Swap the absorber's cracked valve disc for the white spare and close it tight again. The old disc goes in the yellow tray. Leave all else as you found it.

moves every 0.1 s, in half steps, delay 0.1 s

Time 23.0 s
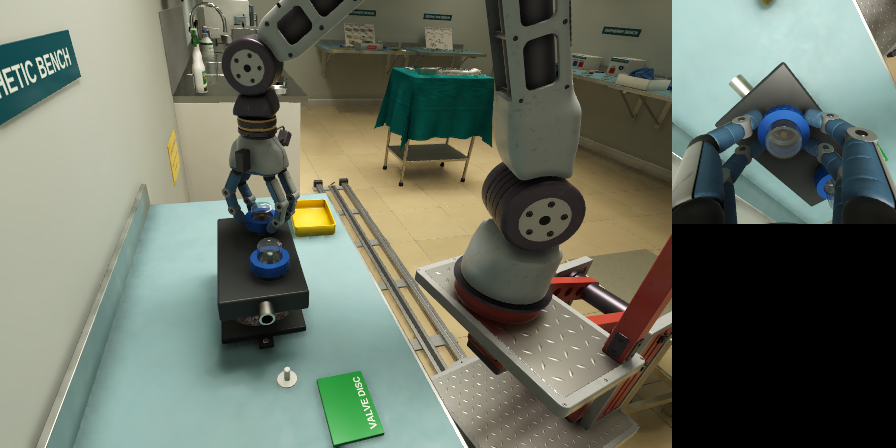C530 R476583392500600500595499468045t519469646i518530646m482530647r482469646e553466390

R500500500500492500500t500499500i500501500m500501500r500499500
R500500500500504500500t500497500i500502500m500502500r500497500
R500500500500544500500t500496500i500503500m500503500r500497500
R500500500500588500500t500498500m500503500
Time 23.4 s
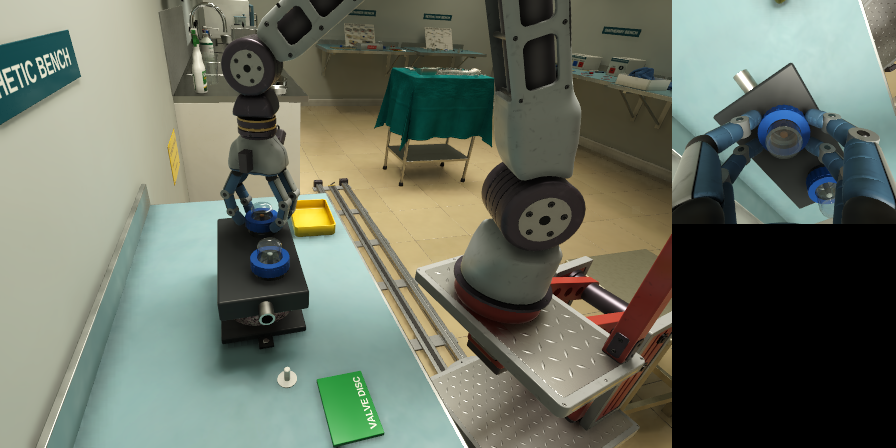C530 R476582392500600500595500470049t519467646i518532646m482532647r482467646e553466390

R500500500500610500500i500502500m500503500
R500500500500616500500r500499500
R500500500499616502500i500501500m500501500
R500500500499616502500t500499500
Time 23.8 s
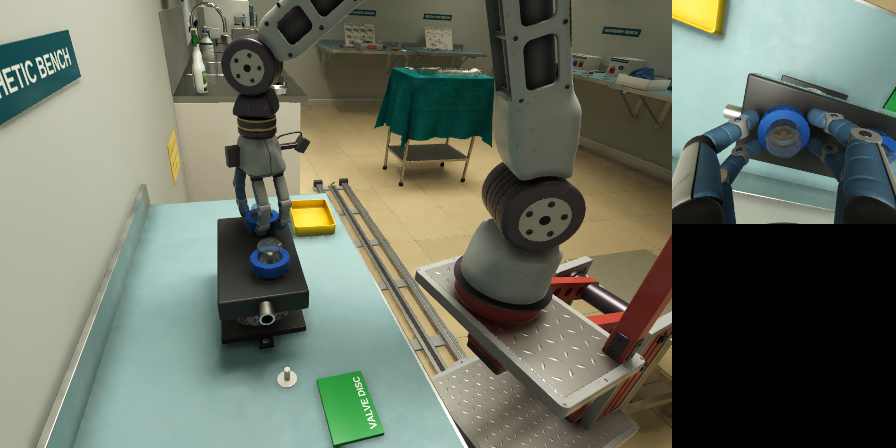C530 R476582392500600500547500412052t519466646i518534646m482535646r482466646e553466390

R500500500500616500500
R500500500500616500500
R500500500500616500500
R500500500500616500500
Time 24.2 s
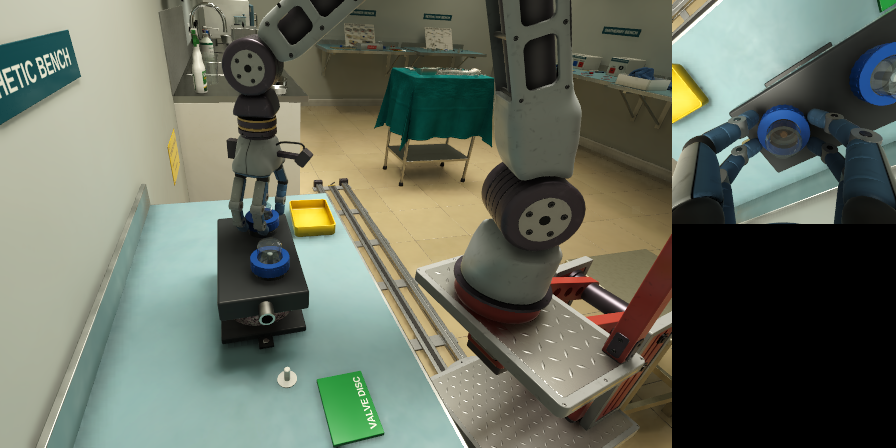C530 R475582392500600500466500406053t519465646i518534646m482535646r482466646e553466390

R500500500500616500500
R500500500500616500500
R500500500499616502500
R500500500499614502500
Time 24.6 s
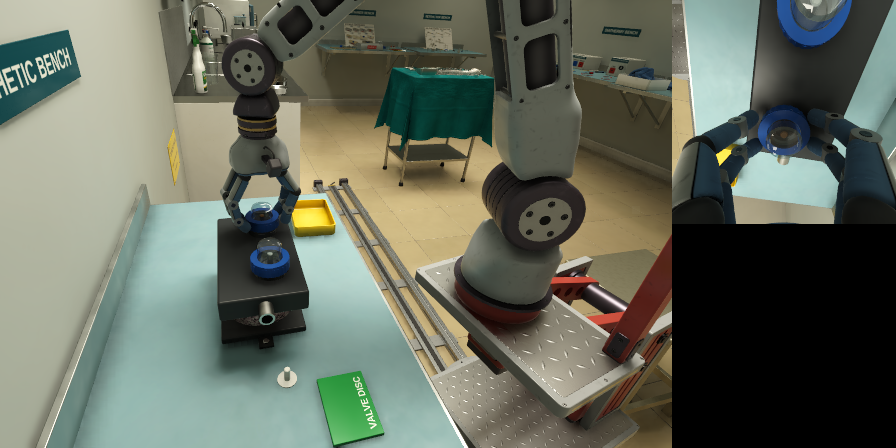C530 R475582392500600500408500461054t519465646i518534646m482535646r482466646e553466390

R500500500500614500500
R500500500500608500500t500501500i500499500m500498500r500501500
R500500500500570500500t500504500i500496500m500495500r500505500
hold
